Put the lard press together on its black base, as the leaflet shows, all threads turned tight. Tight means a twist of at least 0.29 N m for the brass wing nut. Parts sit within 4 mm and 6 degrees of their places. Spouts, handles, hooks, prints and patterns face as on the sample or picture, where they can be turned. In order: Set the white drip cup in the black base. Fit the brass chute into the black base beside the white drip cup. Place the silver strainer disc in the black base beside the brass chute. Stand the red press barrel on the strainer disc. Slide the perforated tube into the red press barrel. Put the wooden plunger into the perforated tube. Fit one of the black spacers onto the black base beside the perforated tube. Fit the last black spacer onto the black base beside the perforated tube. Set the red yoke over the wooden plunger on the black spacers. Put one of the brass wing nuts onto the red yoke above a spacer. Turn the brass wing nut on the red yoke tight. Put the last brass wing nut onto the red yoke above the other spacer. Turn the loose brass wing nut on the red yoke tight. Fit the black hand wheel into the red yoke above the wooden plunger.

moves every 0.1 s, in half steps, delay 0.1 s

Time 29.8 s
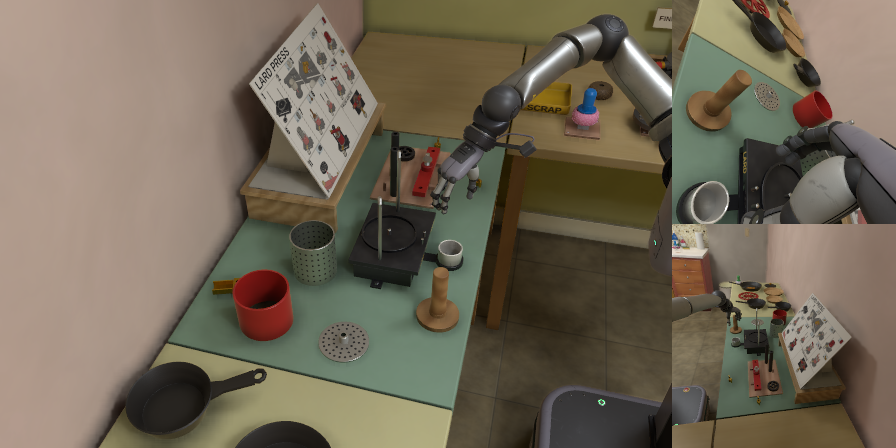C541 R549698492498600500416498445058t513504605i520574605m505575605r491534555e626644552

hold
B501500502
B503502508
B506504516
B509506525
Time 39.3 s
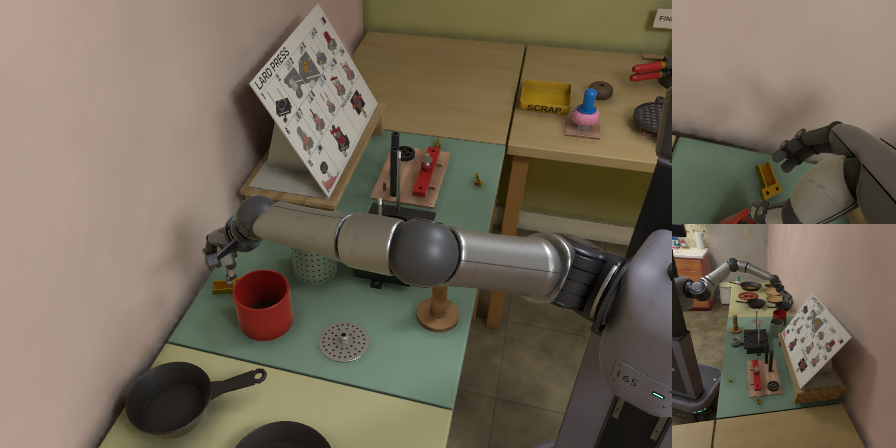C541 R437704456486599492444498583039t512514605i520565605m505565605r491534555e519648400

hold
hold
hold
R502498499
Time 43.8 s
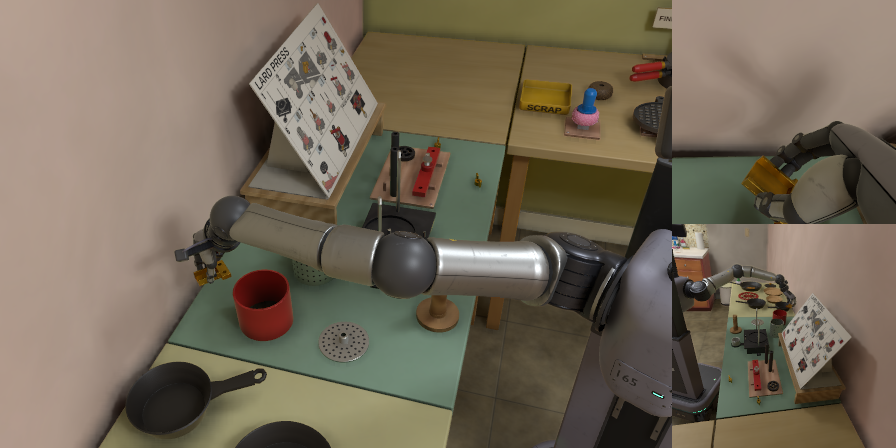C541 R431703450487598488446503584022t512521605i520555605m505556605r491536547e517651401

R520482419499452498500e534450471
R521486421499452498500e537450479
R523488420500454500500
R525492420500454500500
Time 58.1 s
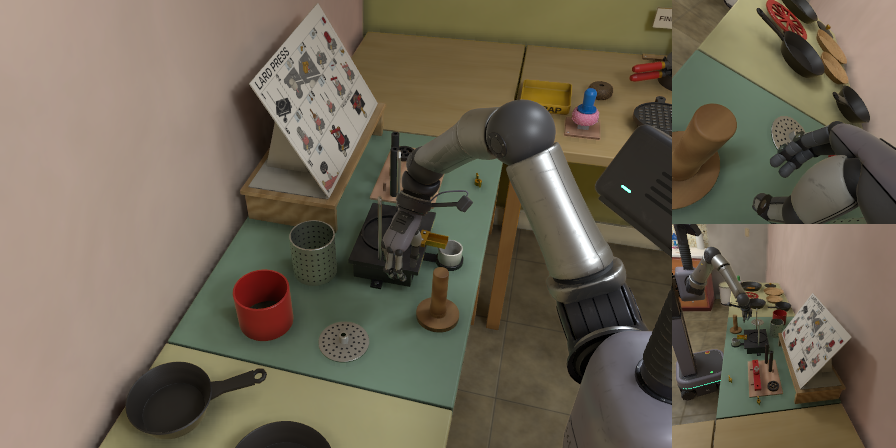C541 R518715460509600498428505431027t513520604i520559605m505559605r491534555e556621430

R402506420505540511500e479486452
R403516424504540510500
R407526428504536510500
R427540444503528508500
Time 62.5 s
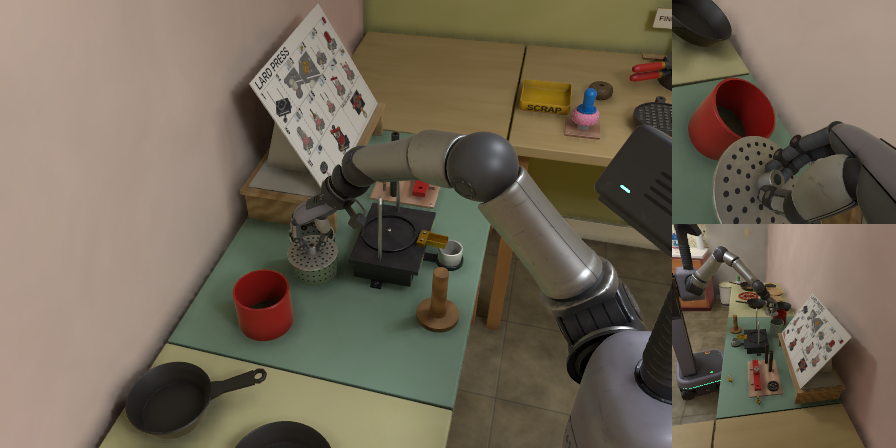C541 R478703473500600499401500517010t513527604i520550605m505550605r491536547e540626418

R530494592503546501500e487520517
R551496584502546499500
R567498576500546500500
R578502564500546500500
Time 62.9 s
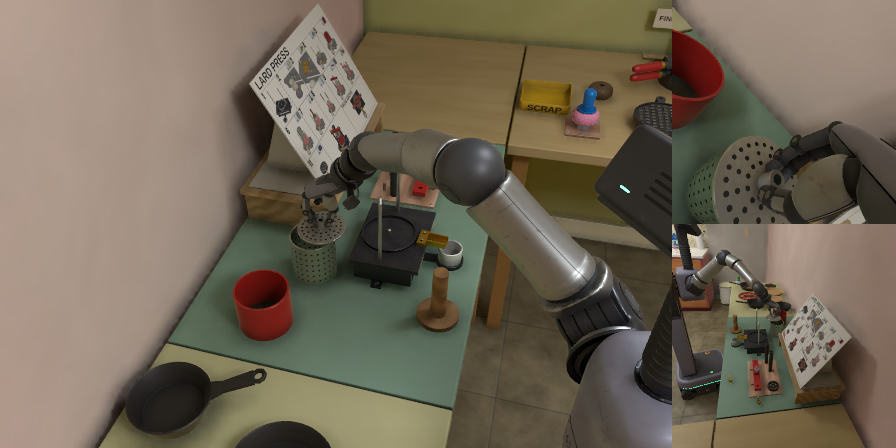C541 R485703489500600500410500544010t513527604i520550605m505550605r491536547e538628421

R586504554501548502500
R593508543500548500500e508490497
R595514535500546500500e508492497
R596526529502546499500e508494502
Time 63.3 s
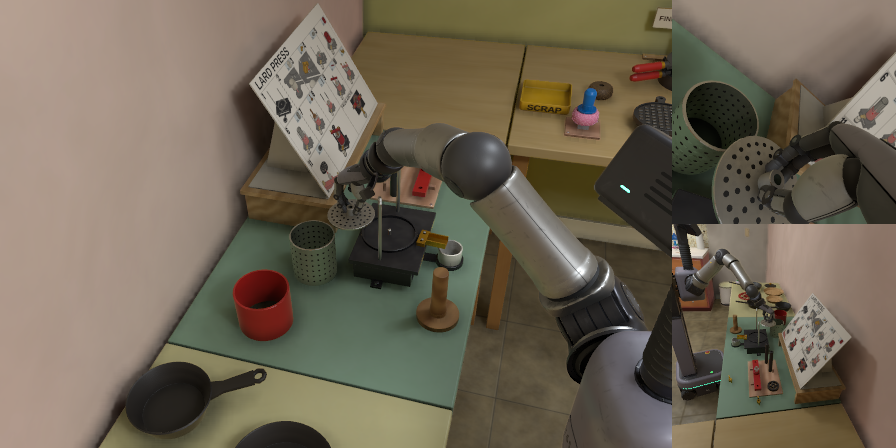C541 R501704498499600499427500568010t513527604i520550605m505550605r491536547e540626421

R593540524502544499500e513496513
R576552516502534499500e515500524
R552558507500522500500
R525542503500512500500
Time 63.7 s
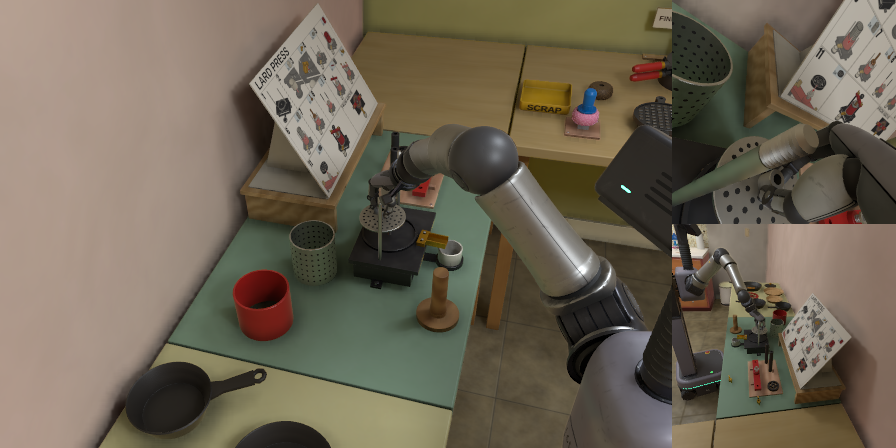C541 R515713502499600500443499582010t513527604i520550605m505550605r491536547e543626425

hold
hold
R500498496
R501498497
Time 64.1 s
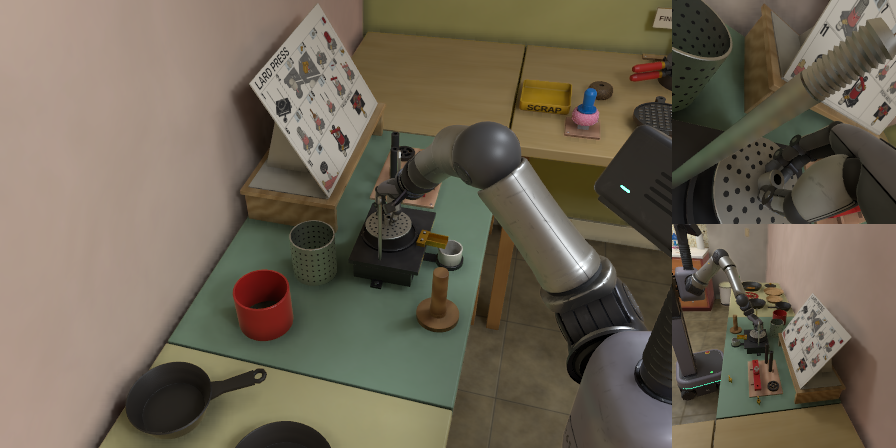C541 R516716502499600500446499584010t513527604i520550605m505550605r491536547e544626426

hold
R502500499
R502506499
R503514498
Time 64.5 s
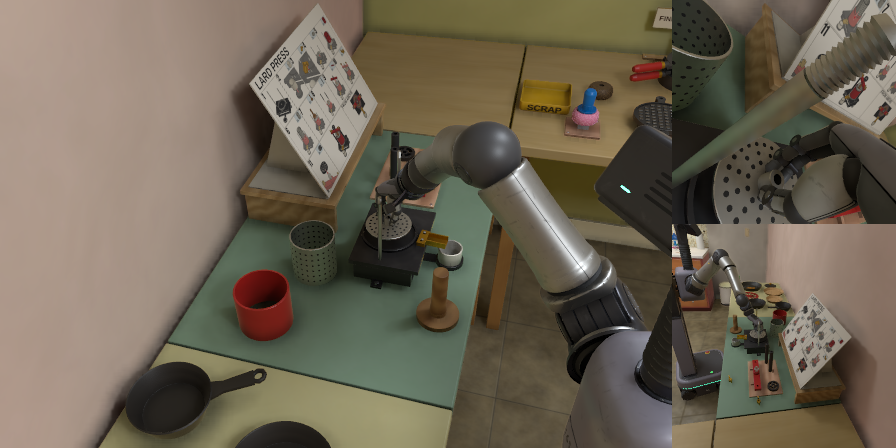C541 R516716502499600500445500584010t513527604i520550605m505550605r491536547e545626427

R504520500
R504522500
R502522499
R501520497
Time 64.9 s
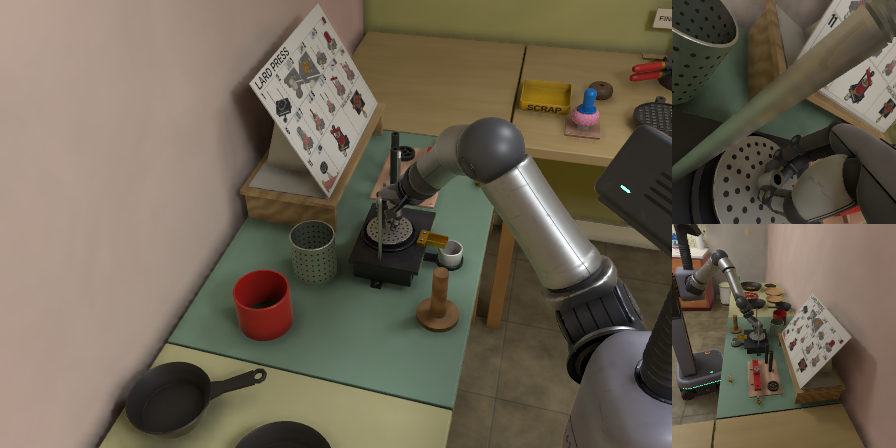C541 R517720502499600500445500584010t513527604i520550605m505550605r491536547e547627431

R501514497
hold
hold
hold
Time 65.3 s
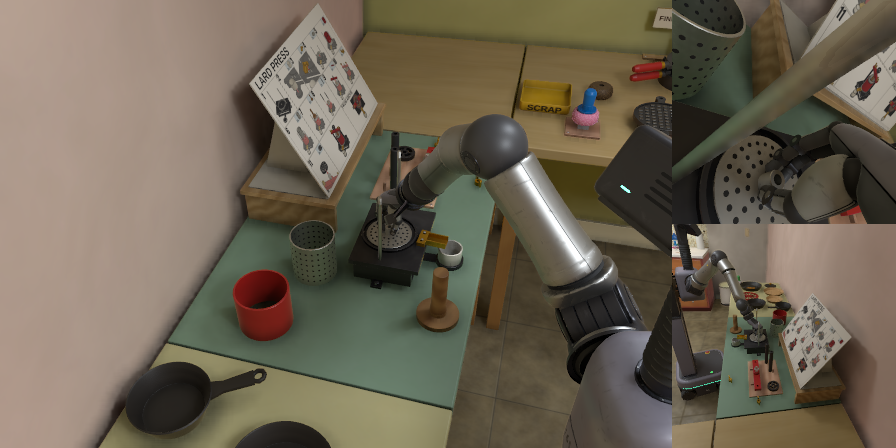C541 R517722502499600500445499584010t513527604i520550605m505550605r491536547e548627433

Rt501509497i498494498m500495498
Rt500503499i499498499m500498499
Rt500499500i500501500m500501500
Rt500498500i501502500m500502500
Rt500497500i501503500m500504500
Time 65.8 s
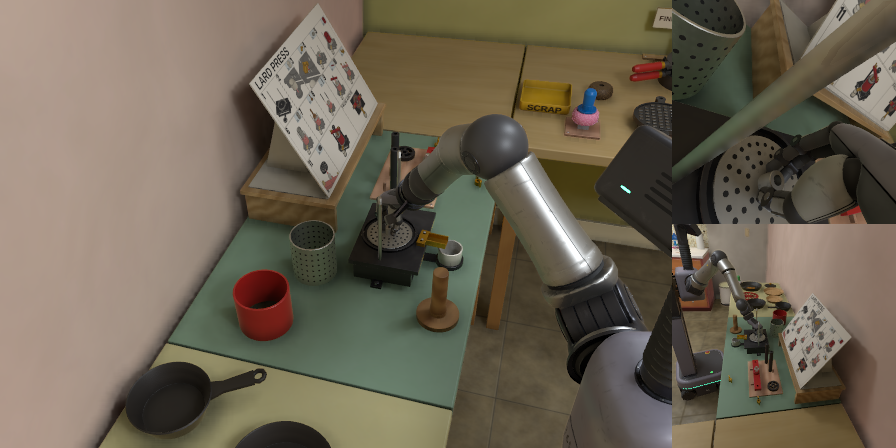C541 R517722502499600500445499584013t513525604i520551605m506551605r491536547e548627433

Rt500496500i500504500m500504500
Rt500496500i500506500m500506500r500499503
Ri499505500r500498505
Rr500498506
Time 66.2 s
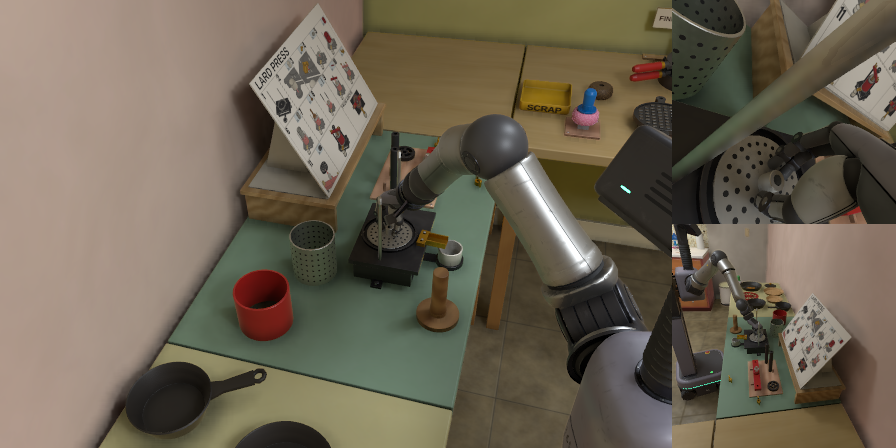C541 R517722502499600500445500584023t513521604i520557605m506557605r491535550e548627433

hold
R501496497t500499501m500501501r500500503
R501484497
R501472497i500501500
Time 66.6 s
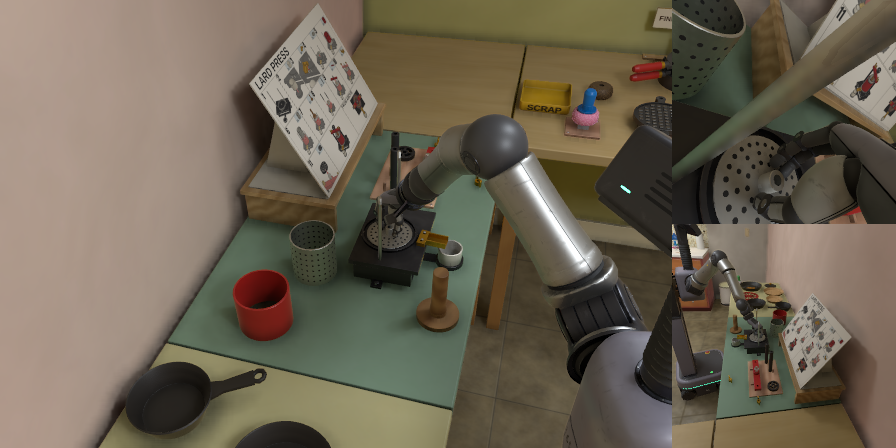C541 R517722502499600500445499584026t513520604i520558605m506559605r491534554e548627432

R501462497
R501462497r500500501
R500472500
hold
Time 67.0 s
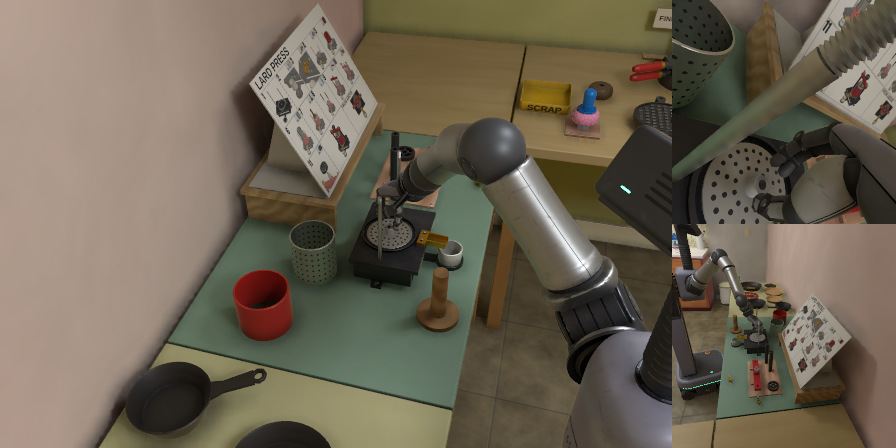C541 R517716502499600500445499584027t513520605i520559605m506559606r491534555e546626427

hold
hold
R501498497
R499494498t500503500i500497501m500497500
R490476504498506501500t500505499i500499500m499497499
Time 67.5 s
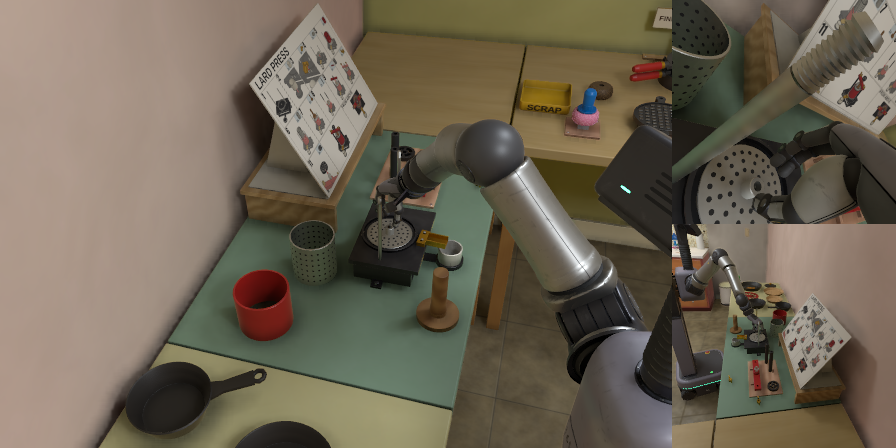C541 R516715502499600500445499584026t513520605i520558605m506558606r491534556e545626427

R478456509497514502500t500502500i500498500m500498500
R454446506495526503500
R433450495493534504500i500499500
R421462479490542504500
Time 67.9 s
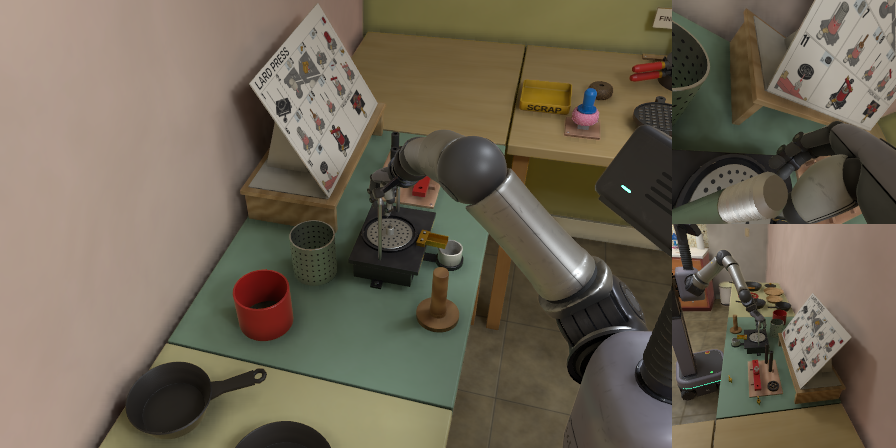C541 R510707503498600498457501590022t513522605i520557605m506556606r491534556e535631418

R418472467489544505500
R423478456487546506500
R427482452487546506500
R431486447488546503500
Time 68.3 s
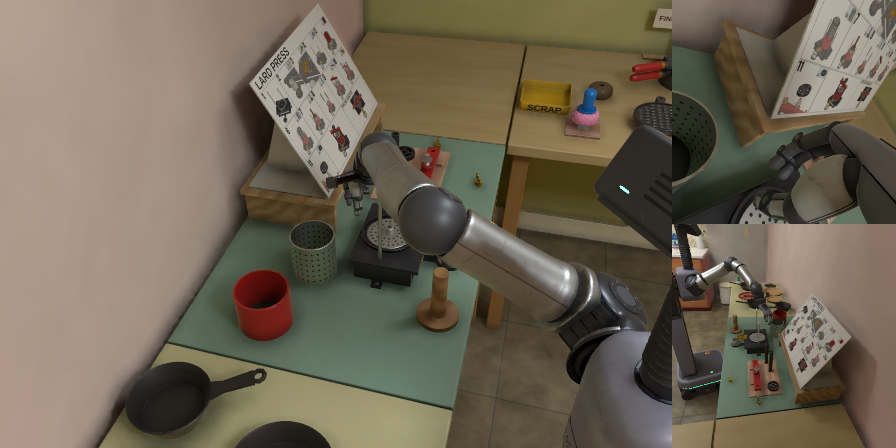C541 R495703497493599491482507598022t513522605i520556605m506556606r491534556e523642407

R433488446488544503500e467558462
R433490443487544501500
R435492442487544501500
R437494441487544501500
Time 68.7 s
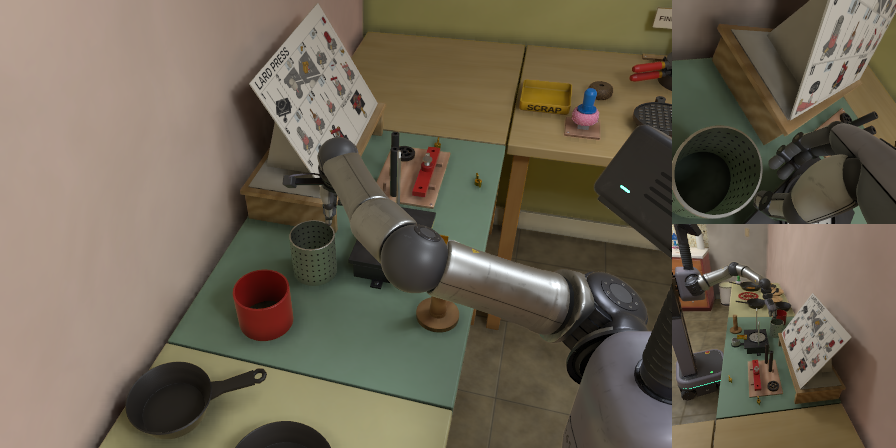C541 R483702487490598486509515598022t513522605i520556605m506556606r491534556e518652401

R439494441487544501500
R440496439484544501500
R440500439483544499500
R440508439483544499500
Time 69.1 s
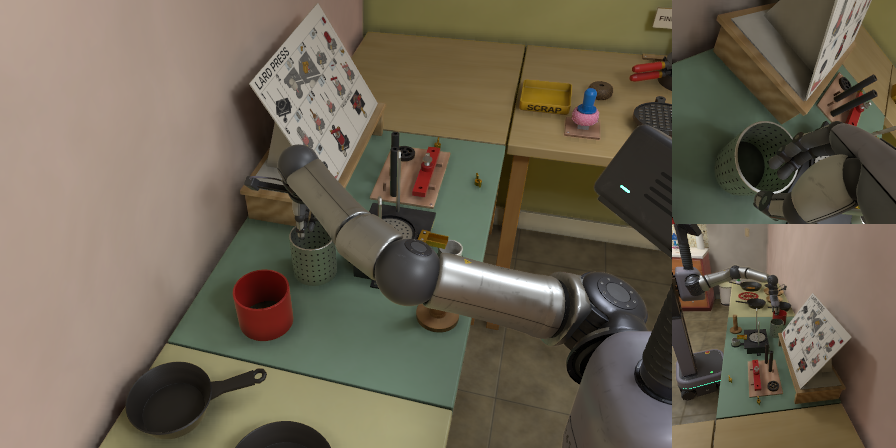C541 R472701476485597480535524591022t513522605i520556605m506556606r491534556e517657403

R443516439485542498500
R454530446486534497500
R467538459489526498500
R482530476493516500500
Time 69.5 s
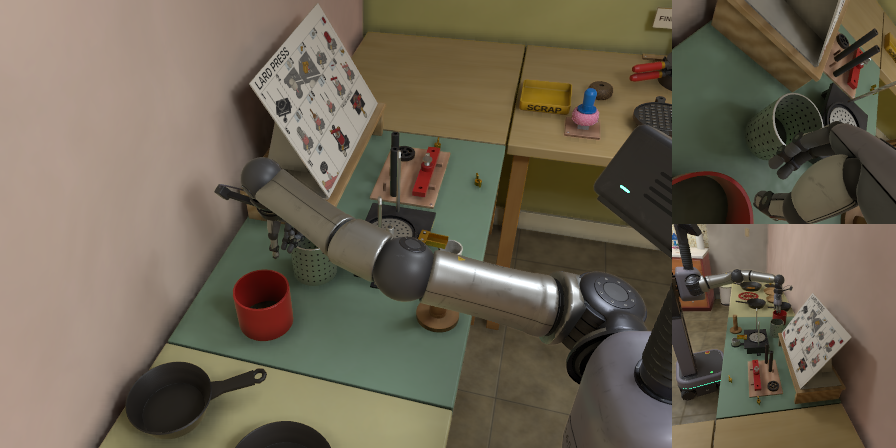C541 R463706466482595475554530578022t513522605i520556605m506556606r491534556e516662409

hold
hold
hold
hold
R500516500
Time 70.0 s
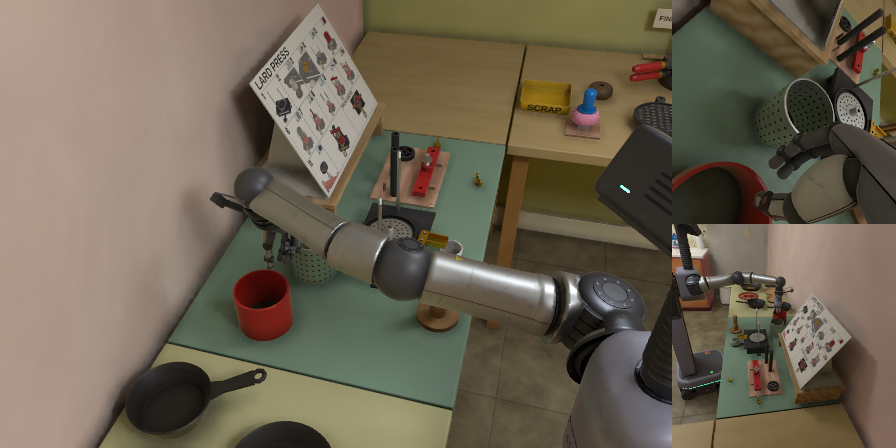C541 R461708465481595474557532576022t513522605i520556605m506556606r491534556e516663410

R501534502
R501554502
R503562501
R502560499e496534490
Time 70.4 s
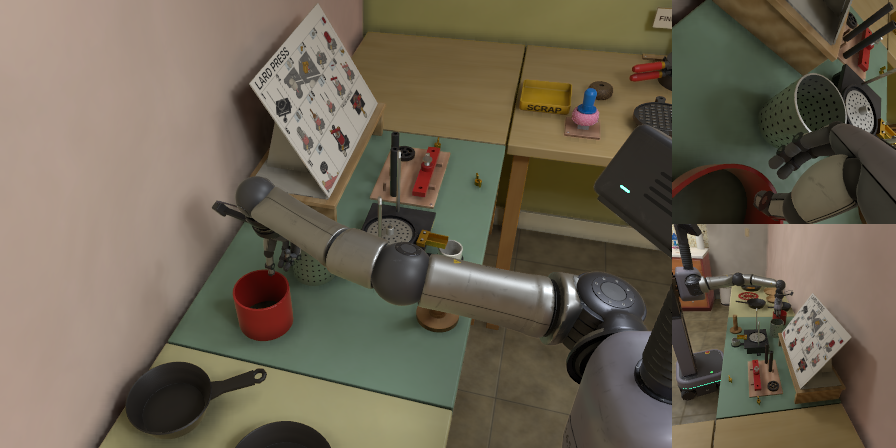C541 R461717466481595474557532576022t513522605i520556605m506556606r491534556e516666410

R502548499
R502528499
hold
hold
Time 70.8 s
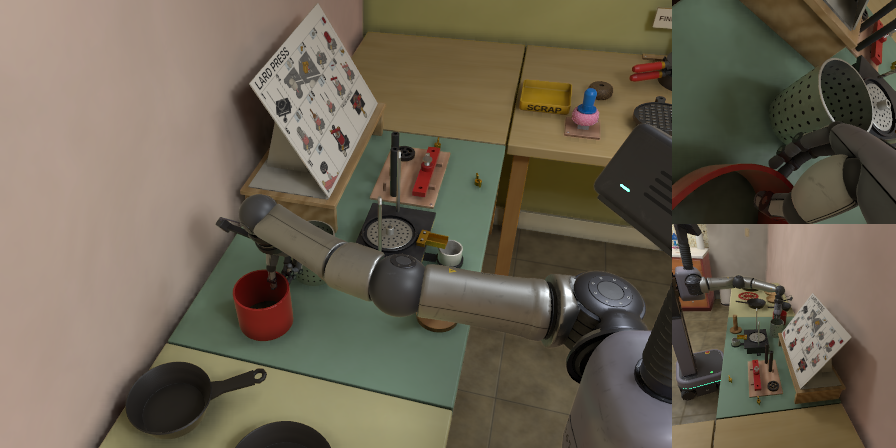C541 R461723466481595474557532576022t513522605i520556605m506556606r491534556e515670409

R502498496
hold
hold
hold
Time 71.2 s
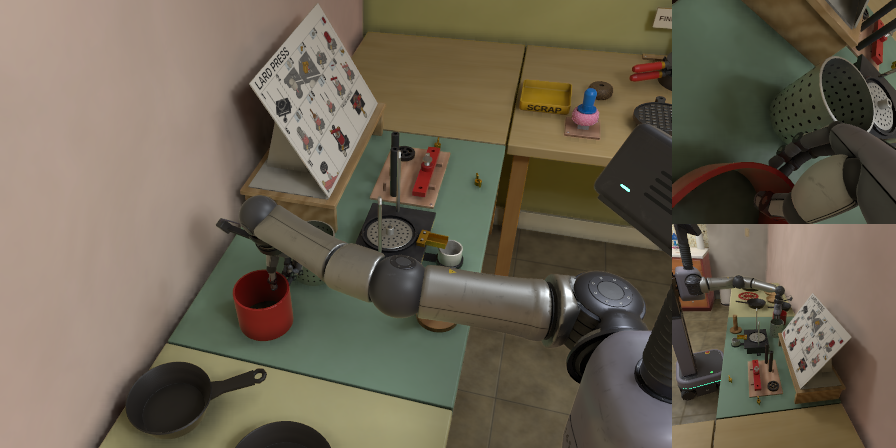C541 R461723466481595474557532576022t513522605i520556605m506556606r491534556e515670409

hold
hold
R503496501
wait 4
Rt500506500i500495500m500494500
hold
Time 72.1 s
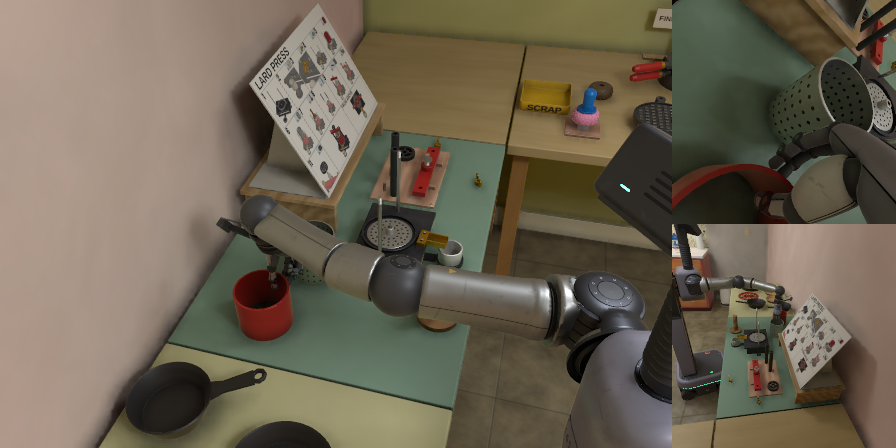C541 R462723466481595474557532576021t513522605i520556605m506556606r491534556e515670409

Rt500506500i500495500m500494500
Rt500506500i500495500m500494500
Rt500505500i500495500m500494500
Rt500506500i500495500m500494500
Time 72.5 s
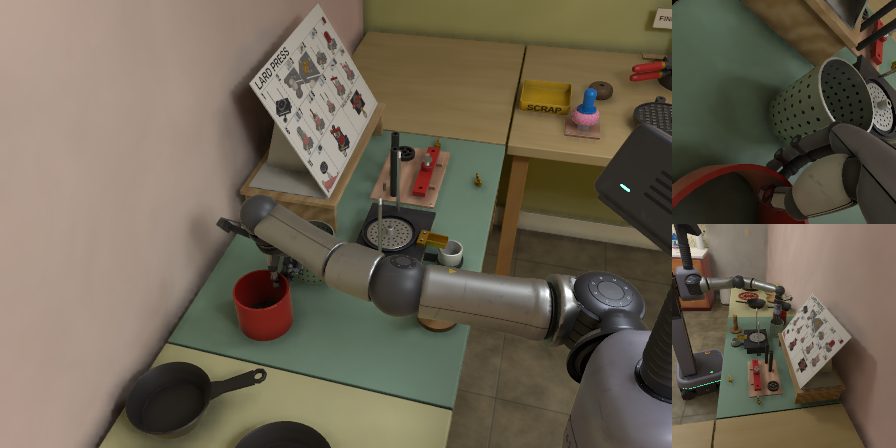C541 R462723466481595474557532576006t513530605i520549606m506548606r491534556e515670409

Rt500506500i500494500m500495500
Rt500501499i500494500m499499499
Rt501516493i498494497m499491495r500500499
Rt504530484i496488493m498485490r500500497
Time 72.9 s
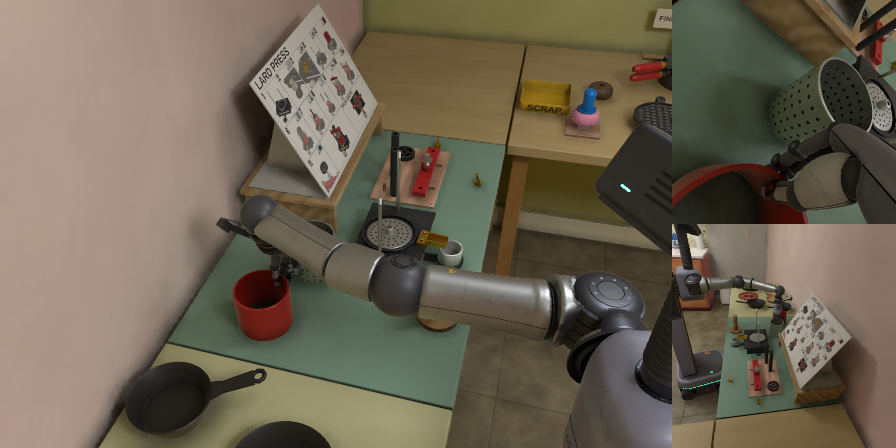C541 R462723466481595475557532576002t513531605i521545606m506546606r491534556e515670409

R502498496t506538477i496484490m498481488
Ri497484491
Rt505536478r500500498
Rm498481488r500500498
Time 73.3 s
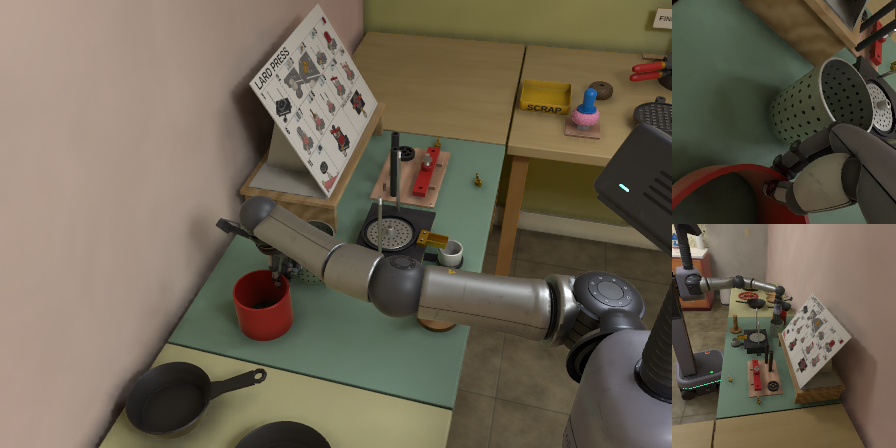C541 R462723466482595475557531576000t513534604i519544604m505545605r491534553e515670409

Ri497485492r500500498
Rr500500498
R504484502
R504460502r500501498
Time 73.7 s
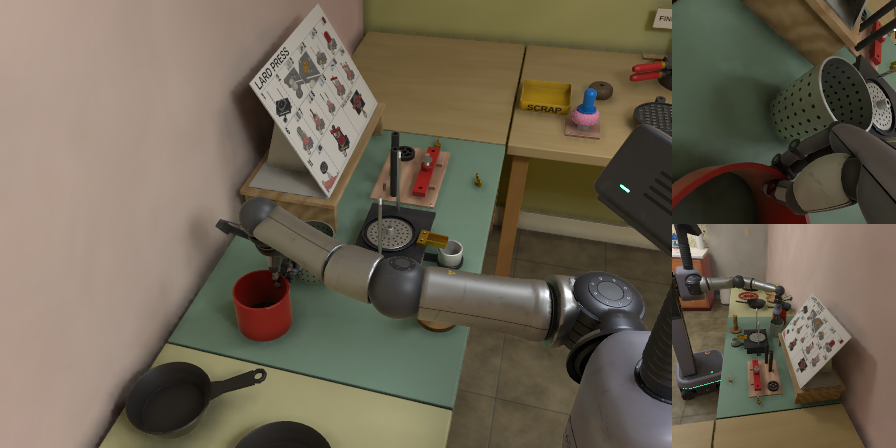C541 R462723465482595475557531576000t513534604i519543604m505545605r491534550e515670409

R510426508
R517390513
R532372527499502503500t505535478m498480487r500501498
R546374542499504503500
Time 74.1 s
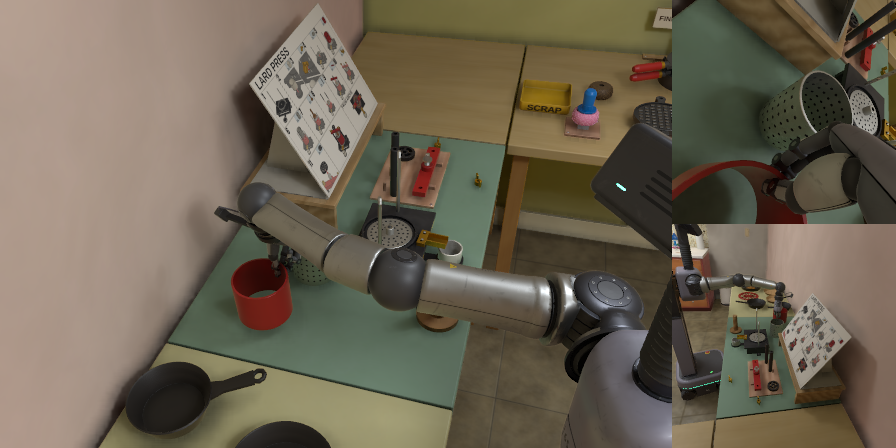C541 R463711468482595475557530576000t513534604i519545605m505545606r491535549e516662410

R557388556
R568404566497506502500e526460541
R576418572497506502500
R584430577497508502500
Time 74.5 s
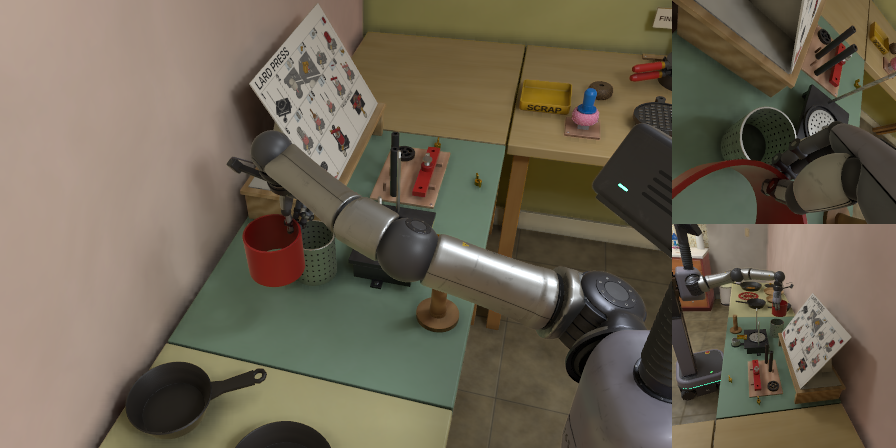C541 R473693478481595476559530574000t513534604i519545605m505545606r491536547e520655416

R589440581498508501500
R592450582498508501500
R596458581499508503500
R600464579499508503500
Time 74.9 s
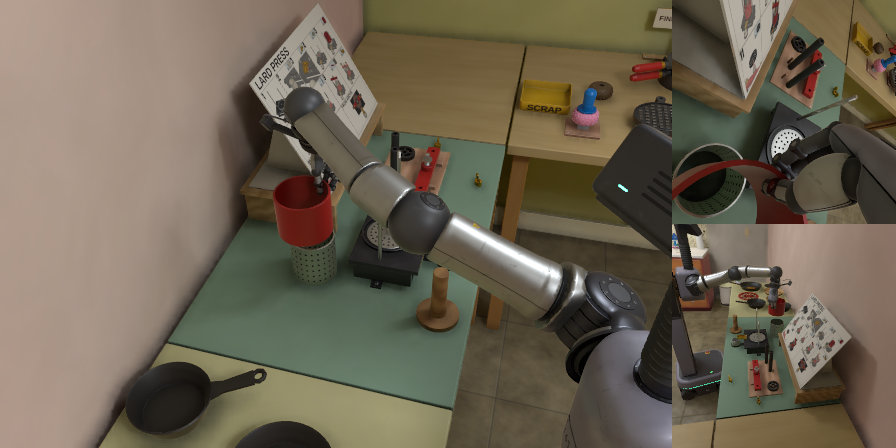C541 R488684493480595477563530571000t513534604i519545605m505545606r491536547e525649425

R603468577499508503500
R607472572498508501500
R612482562498508501500e532488539
R618492548498508501500t504534479
